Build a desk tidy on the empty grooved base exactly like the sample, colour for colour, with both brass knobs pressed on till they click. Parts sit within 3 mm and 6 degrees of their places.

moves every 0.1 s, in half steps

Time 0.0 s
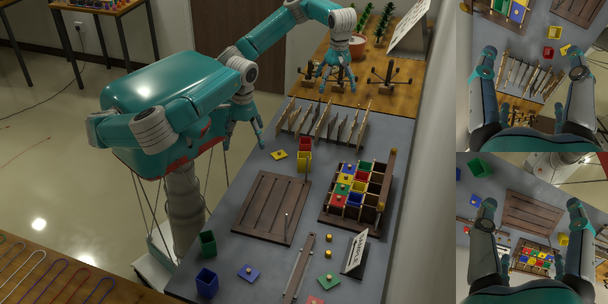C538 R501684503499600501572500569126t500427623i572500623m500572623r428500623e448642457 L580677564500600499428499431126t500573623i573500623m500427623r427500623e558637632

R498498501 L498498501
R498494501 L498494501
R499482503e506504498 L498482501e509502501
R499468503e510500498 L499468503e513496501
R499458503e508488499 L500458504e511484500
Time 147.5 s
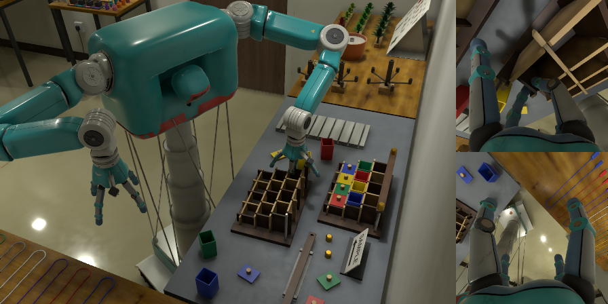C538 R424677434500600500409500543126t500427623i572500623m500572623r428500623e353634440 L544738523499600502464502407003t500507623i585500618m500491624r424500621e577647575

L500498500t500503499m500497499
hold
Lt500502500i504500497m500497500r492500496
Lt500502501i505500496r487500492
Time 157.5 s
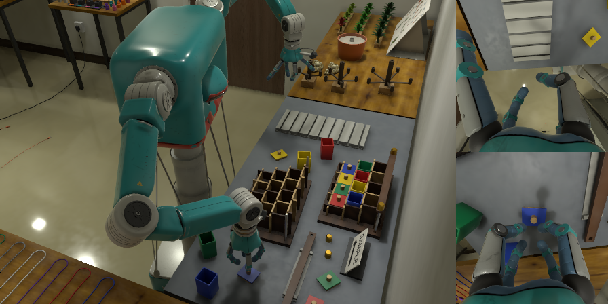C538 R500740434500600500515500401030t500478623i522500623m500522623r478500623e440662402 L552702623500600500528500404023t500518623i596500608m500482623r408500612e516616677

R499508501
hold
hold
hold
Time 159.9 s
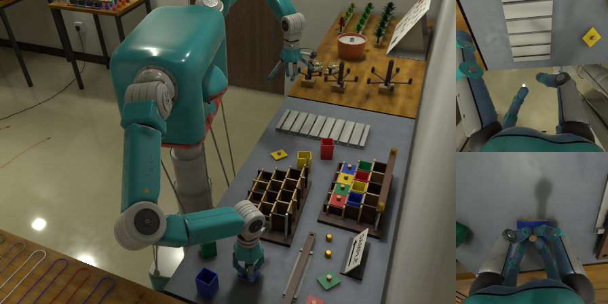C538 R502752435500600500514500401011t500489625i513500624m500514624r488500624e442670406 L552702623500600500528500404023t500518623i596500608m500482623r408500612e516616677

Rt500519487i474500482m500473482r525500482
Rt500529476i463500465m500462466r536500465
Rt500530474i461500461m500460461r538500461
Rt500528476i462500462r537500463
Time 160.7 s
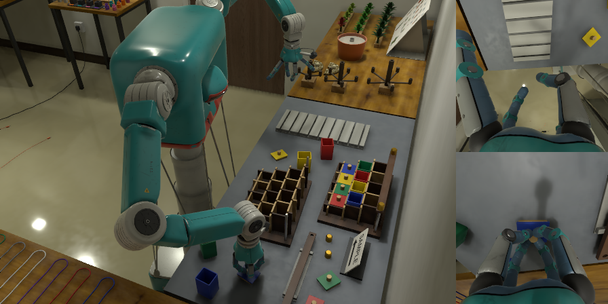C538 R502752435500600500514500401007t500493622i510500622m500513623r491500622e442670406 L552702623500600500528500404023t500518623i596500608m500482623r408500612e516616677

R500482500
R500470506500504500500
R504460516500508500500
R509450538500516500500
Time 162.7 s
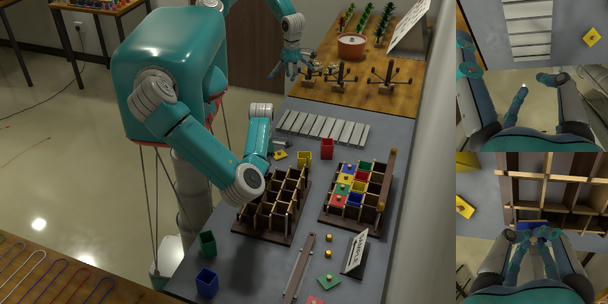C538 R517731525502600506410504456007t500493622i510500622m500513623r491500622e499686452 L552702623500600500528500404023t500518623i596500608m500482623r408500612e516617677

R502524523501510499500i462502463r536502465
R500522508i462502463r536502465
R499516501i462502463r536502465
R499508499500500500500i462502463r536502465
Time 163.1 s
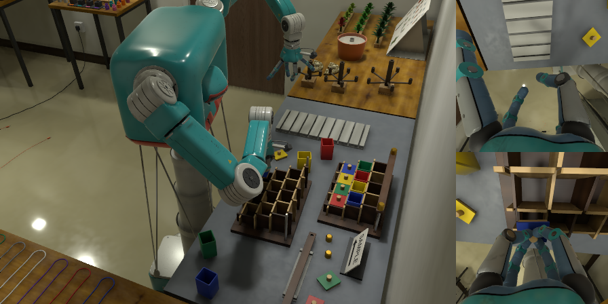C538 R518736527502600506409505459007t500493622i510500622m500513623r491500622e498688454 L552702623500600500528500404023t500518623i596500608m500482623r408500612e516617677

Ri462502463r536502465
Ri462502463r536503465
Ri462502463r536503465
R499498501i462503463r536503465
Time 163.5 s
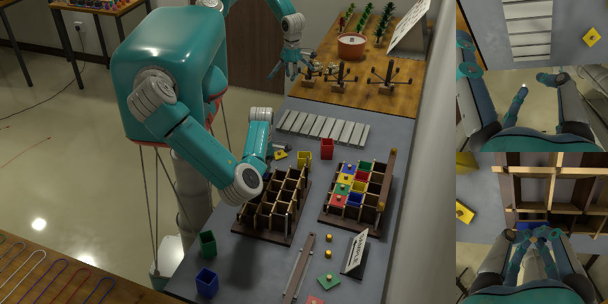C538 R518736527502600506409505459007t500493622i510500622m500513623r491500622e497688454 L552702623500600500528500404023t500518623i596500608m500482623r408500612e516617677

R503500503i462503463r536503465
R507504502501502501500i462503463r536503465
R507504502t500526480i462503463r536503465
R507504502i462503463m500459459r536503465
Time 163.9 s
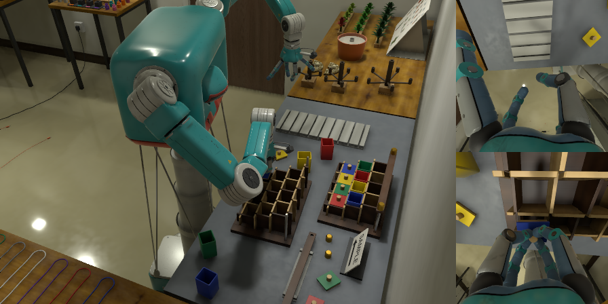C538 R519737527502600507409504459007t500492622i510500622m500513623r491500622e497688455 L552702623500600500528500404023t500518623i596500608m500482623r408500612e516617677

R507504502500502500500i462503463r536503465
R508506500i462503463r536503465
R507506499i462503463r536503465
R504506499i462503463r536503465
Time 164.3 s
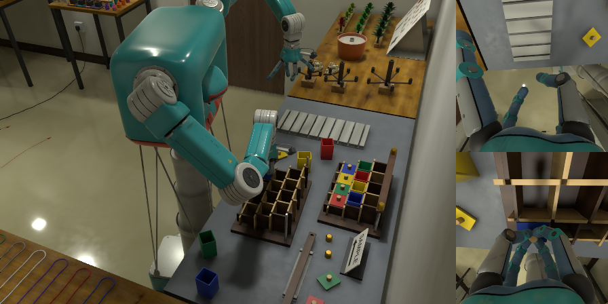C538 R521739527501600507408504460007t500492622i510500622m500513623r491500622e498688455 L552702623500600500528500404023t500518623i596500608m500482623r408500612e516617677

R501506499i462503462r536503465
R501506499t500525480i462503462r536503465
R499504499i462503462r536503465
R497502497i462503462r536503465
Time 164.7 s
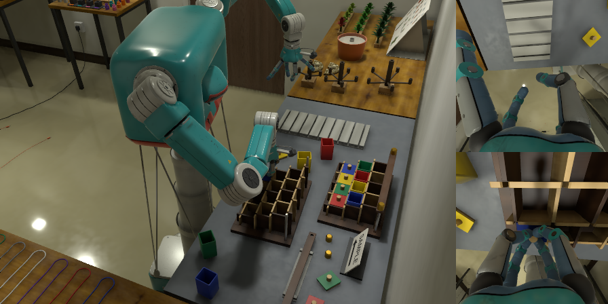C538 R521741527502600507408504460007t500492622i510500622m500513623r491500622e497689455 L552702623500600500528500404023t500518623i596500608m500482623r408500612e516617677

R496500496i462503462r536503465
R497502497499500501500i462503462r536503465
R499504501494500503500i462503462m501459458r536503465
R500504506491500503500i462503462r536503465
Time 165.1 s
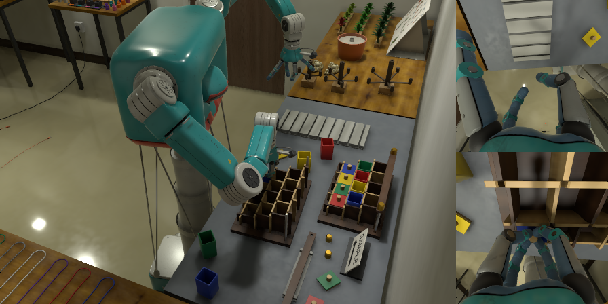C538 R521742527500600504408502460007t500492622i510500622m500512623r491500622e497689456 L552702623500600500528500404023t500518623i596500608m500482623r408500612e516617677

R500506506491500503500t500525481i462503462r536503465
R500504503494500503500i462503462r536503465
R499500501t500522484i465503469m501463466r533503471
Rt500510494i483502490m500481489r516502490
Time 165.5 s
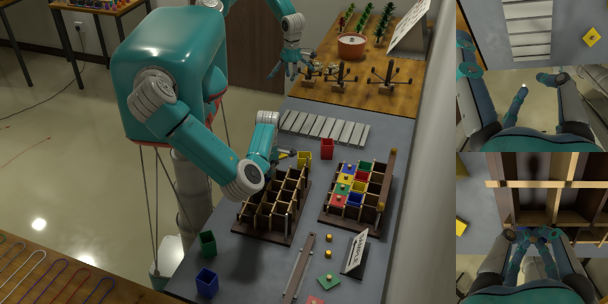C538 R521742527499600501408499460007t500492622i510500622m500512623r491500622e499688458 L552702623500600500528500404023t500518623i596500608m500482623r408500612e516617677

Rt500499500i500500501m500500501r500500501
Rt500498500i502500500m500501500r498500500
R499500501t500497500i502500500m500502500r497500500
Rt500497500i503500499m500503499r497500499
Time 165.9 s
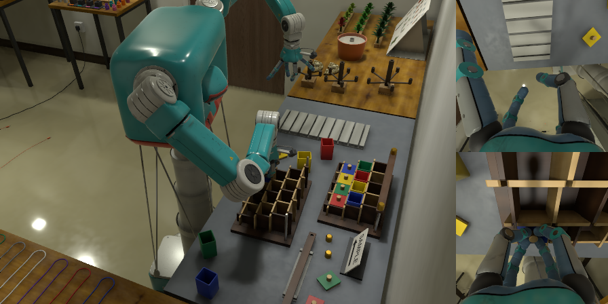C538 R521742527499600501408499460013t500489623i513500623m500515623r488500623e499688459 L552702623500600500528500404023t500518623i596500608m500482623r408500612e516617677

Rt500494500i504500500m500504499r495500500
Ri505500500
Ri506500500m500501500
Ri506500501
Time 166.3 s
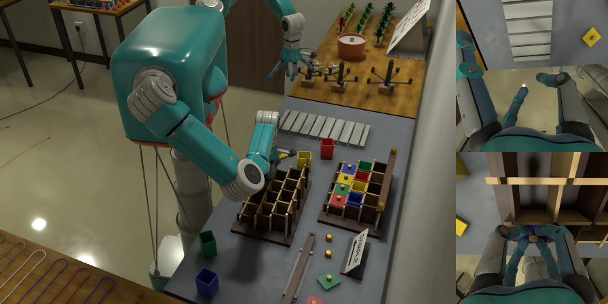C538 R521742527499600501408499460021t500484623i516500622m500518623r483500623e499688459 L552702623500600500528500404023t500518623i596500608m500482623r408500612e516617677

Ri506500501
Rt500499501i506500502
hold
Ri505500502
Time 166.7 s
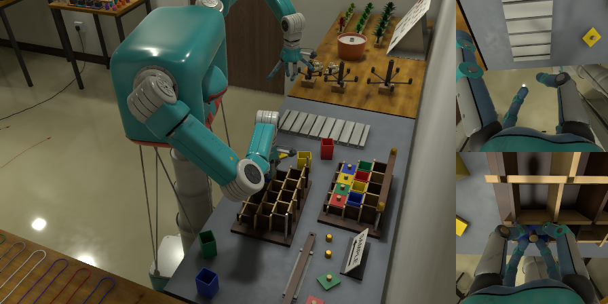C538 R521742527499600501408499460022t500483623i518500622m500518623r483500623e499688459 L552702623500600500528500404023t500518623i596500608m500482623r408500612e516617677

hold
Rt500498499i507500502m500502500r497500500
R501494499i507500502
R501488499t500497500i508500502m500502500
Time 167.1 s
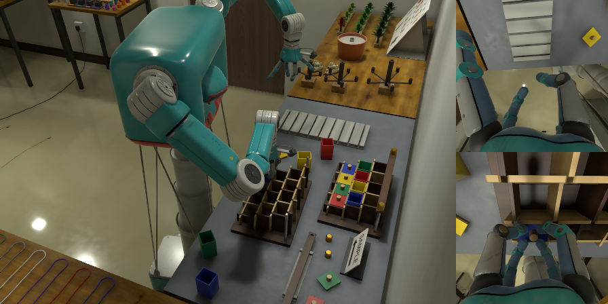C538 R521742527499600501408499460025t500481623i520500623m500519623r481500623e499688459 L551702623500600500528500404023t500518623i596500608m500482623r408500612e516617677

R501474499t500497501i509500502m500503501r497500501
R500462497t500498500i508500501m500502500
R503456489500502500500i501500500m500502500
R509454472500506500500t500499500i496500499r499500500e512476475
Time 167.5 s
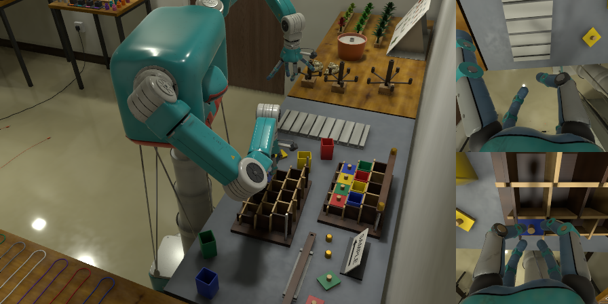C538 R522735526499600501408499461029t500479623i527500624m500521623r479500623e501686457 L552702623500600500528500404023t500518623i596500608m500482623r408500612e516617677

R520460445500512500500e514462448
R529466420500518500500i496500499e503462431
R535470400500520500500
R538474392500522500500
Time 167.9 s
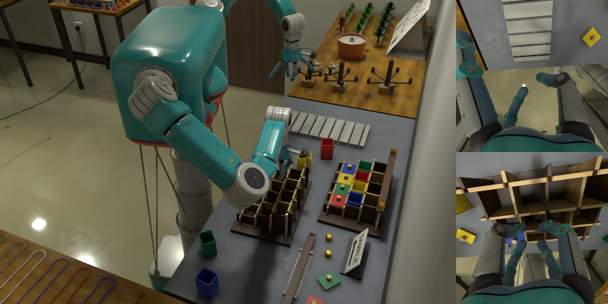C538 R529727507499600501403500474030t500478623i522500623m500522623r479500623e501679443 L552702623500600500528500404023t500518623i596500608m500482623r408500612e516617677

R540480388500524500500
R540484388499524501500
R540488385497524500500
R540490385499524499500
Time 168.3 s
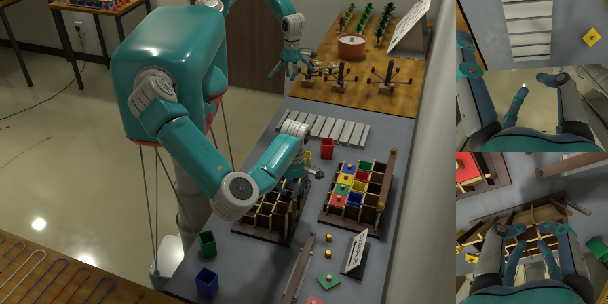C538 R538724482499600500400499492030t500478623i522500623m500522623r479500623e494672427 L552702623500600500528500404023t500518623i596500608m500482623r408500612e516617677

R540498388500524500500
R540508388500524500500
R540522391500522500500
R538532392499522499500
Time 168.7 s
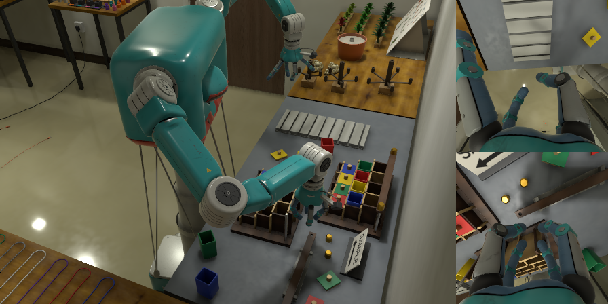C538 R547728458499600501400499510030t500478623i522500623m500522623r479500623e488668419 L552702623500600500528500404023t500518623i596500608m500482623r408500612e516617677

R537540396499522499500
R535546398497522500500
R532544403499520501500
R531540413500518500500
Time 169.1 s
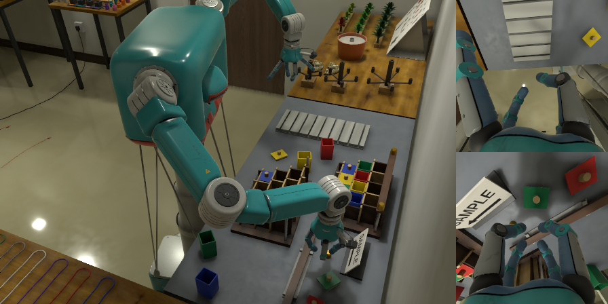C538 R555738436499600500403499525030t500478623i522500623m500522623r479500623e487668418 L552702623500600500528500404023t500518623i596500608m500482623r408500612e516617677

R524530433499514499500
R515518455499510499500
R508506479
hold
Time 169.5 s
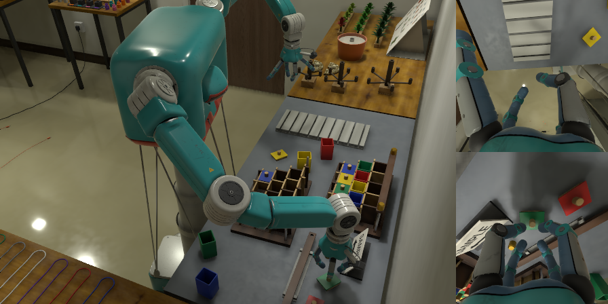C538 R559742427499600500405499531030t500478623i522500623m500522623r479500623e490669421 L552702623500600500528500404023t500518623i596500608m500482623r408500612e516617677

hold
R499506501499498499500
R497516503
R496528504499496499500
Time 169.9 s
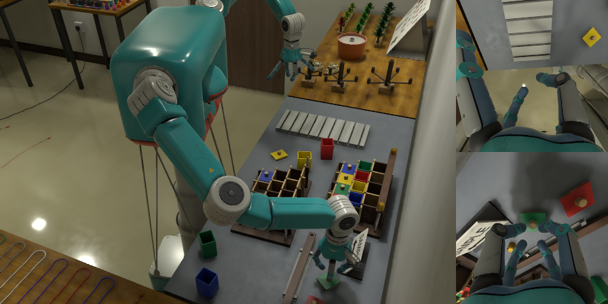C538 R558744428500600500405500530030t500478623i522500623m500522623r479500623e490669421 L552702623500600500528500404023t500518623i596500608m500482623r408500612e516617677

R497534503500496497500
R497534503501496499500
R499530501
R499520501
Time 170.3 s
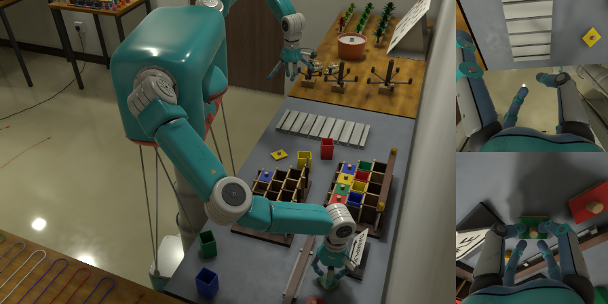C538 R558751428500600500404500528030t500478623i522500623m500522623r479500623e490673424 L552702623500600500528500404023t500518623i596500608m500482623r408500612e516617677

R499510499
hold
R499498501
Rt500505500i496500500m500496500r504500500
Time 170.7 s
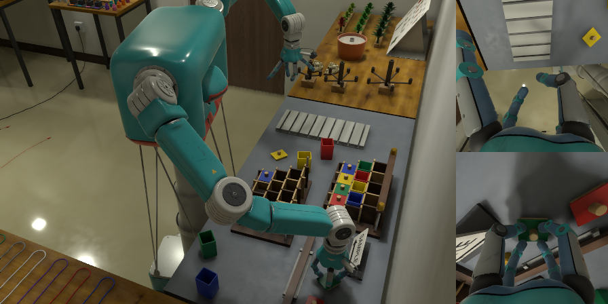C538 R558753428501600500404501528030t500478623i522500623m500522623r479500623e490673425 L552702623500600500528500404023t500518623i596500608m500482623r408500612e516617677

Ri495500500m500495500r505500500
Rt500505500i495500500r505500500
Rt500505500i495500500m500495500r506500500
Rt500505500i495500500m500495500r506500500
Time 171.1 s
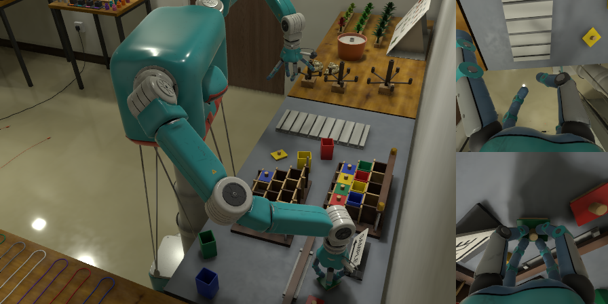C538 R558753428501600500404501528018t500485623i517500623m500516623r484500624e490673425 L552702623500600500528500404023t500518623i596500608m500482623r408500612e516617677

Rt500505500i495500500m500495500r506500500
Rt500505500i494500500m500495500r506500500
Rt500505500i494500500m500495500r506500500
Rt500501499i498500499m500499499r503500499
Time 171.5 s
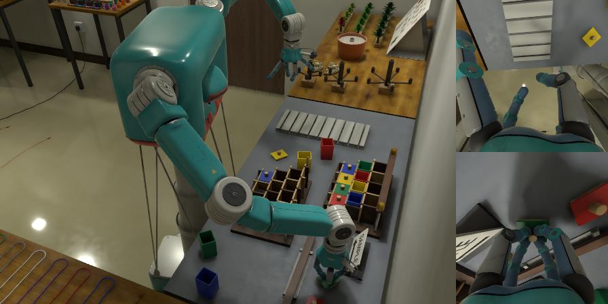C538 R558753428501600500404501528011t500489624i513500625m500513624r489500625e490673425 L552702623500600500528500404023t500518623i596500608m500482623r408500612e516617677

Rt500513492i481500488m500482489r519500488
Rt500523482i467500473m500467473r533500472
Rt500530475i460500460m500461461r539500459
Ri461500462m500462463r538500461
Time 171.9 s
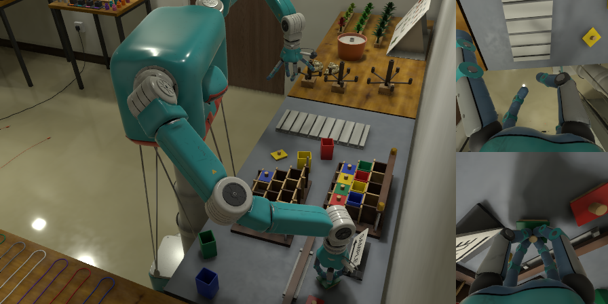C538 R558753428501600500404501528007t500491622i512500623m500511622r491500622e490673425 L552702623500600500528500404023t500518623i596500608m500482623r408500612e516617677

Rt500528477
Rm500462464r537500463
Ri461500462
hold
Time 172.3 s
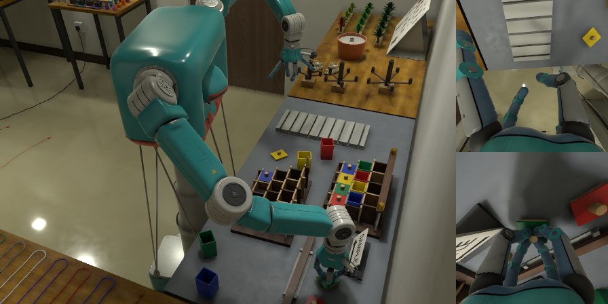C538 R558753428501600500404501528007t500491622i512500623m500511622r492500622e490673425 L552702623500600500528500404023t500518623i596500608m500482623r408500612e516617677

hold
R500492500
R499484501
R496472504
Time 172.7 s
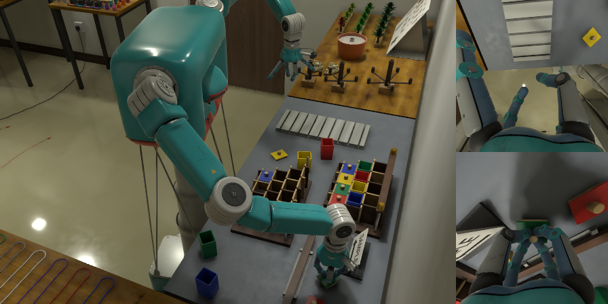C538 R558752428501600500404501528007t500491622i512500623m500511622r492500622e490673424 L552702623500600500528500404023t500518623i596500608m500482623r408500612e516617677

R491460508500498500500
R484446521500494500500
R474436539500490500500e471486470
R462430556501484499500
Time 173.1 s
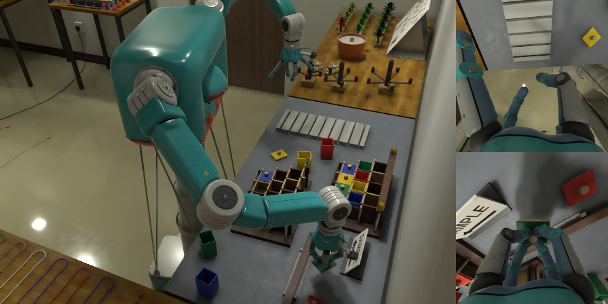C538 R554739435501600500402501522007t500491622i512500623m500511622r492500622e486669419 L552702623500600500528500404023t500518623i596500608m500482623r408500612e516617677

R454426568501482499500
R450426572501480499500
R450426575501480499500
R449432576503478500500
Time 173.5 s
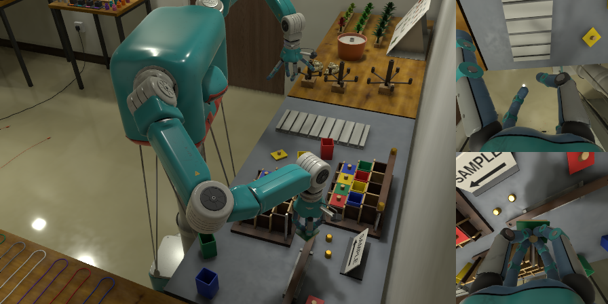C538 R544725448503600500400503509007t500491622i512500623m500511622r492500622e480665413 L552702623500600500528500404023t500518623i596500608m500482623r408500612e516617677

R447442581503478500500
R444460586501476499500
R440478590501474499500
R438498592503476500500
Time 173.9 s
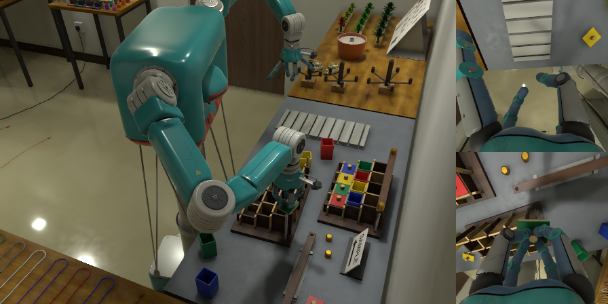C538 R530717470504600502401504488007t500491622i512500623m500511622r492500622e481665413 L552702623500600500528500404023t500518623i596500608m500482623r408500612e516617677

R437516596503474500500
R440530590503474500500i461500461m501462465r537500464
R443538588503476500500
R446540582503478500500m501462465
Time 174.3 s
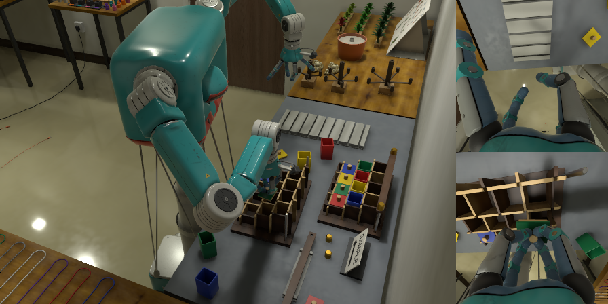C538 R517724489503600505405504470007t500491622i512500623m500511622r492500622e485674421 L552702623500600500528500404023t500518623i596500608m500482623r408500612e516617677

R450536575501480499500m501462465
R459534561501484499500m501462465
R469532543503488500500m501462465
R481532526503492500500m501462465
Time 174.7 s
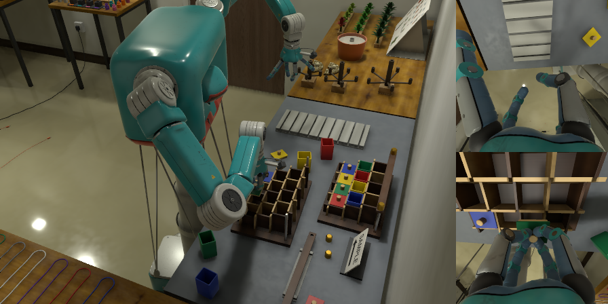C538 R510731500503600506408505461007t500491622i512500623m500511622r492500622e486682429 L552702623500600500528500404023t500518623i596500608m500482623r408500612e516617677

R488530514m501462465
R496524507500498500500t501527478m501462465
R499516501t501527478m501462465
Rt501527478m501462465
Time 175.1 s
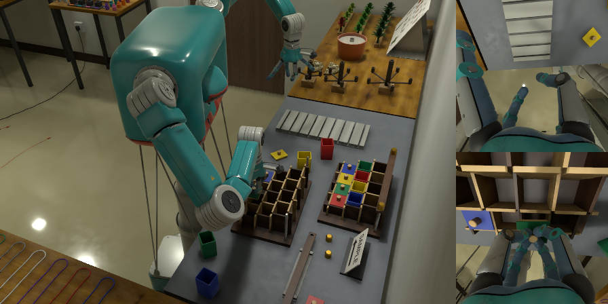C538 R509737502503600506409505459007t500491622i512500623m500511622r492500622e485685431 L552702623500600500528500404023t500518623i596500608m500482623r408500612e516617677

R497500500t501527478m501462465
Ri460500460m502463464
Rm502463464
R500498500m502463464
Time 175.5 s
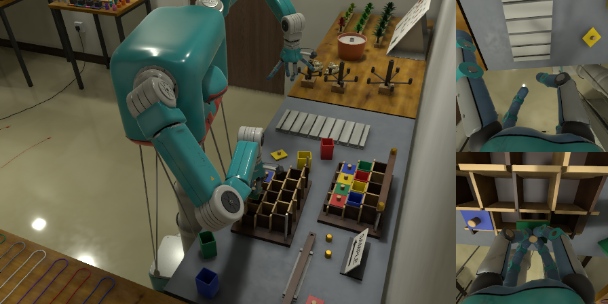C538 R509737502503600506409505459007t500491622i512500623m500511622r492500622e484685430 L552702623500600500528500404023t500518623i596500608m500482623r408500612e516617677

R503500497t501527478m502463465
R507502496501500499500t501527478m502463465
R507504496t501527478m502463465
R507506496t501527478m502463465
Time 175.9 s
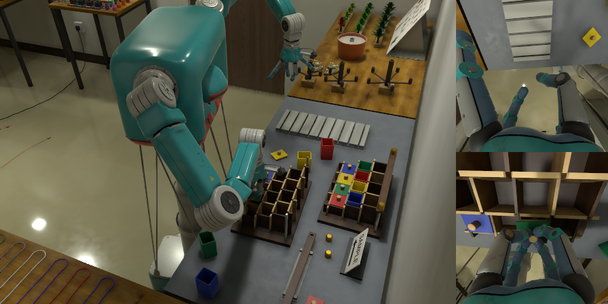C538 R510738502503600507409506459007t500491622i512500623m500511622r492500622e484684430 L552702623500600500528500404023t500518623i596500608m500482623r408500612e516617677

R506506497t501527478m502463465
R506506497t501527478m502463465
R503506497t501527478m502463465
R501506499t501527478m502463465
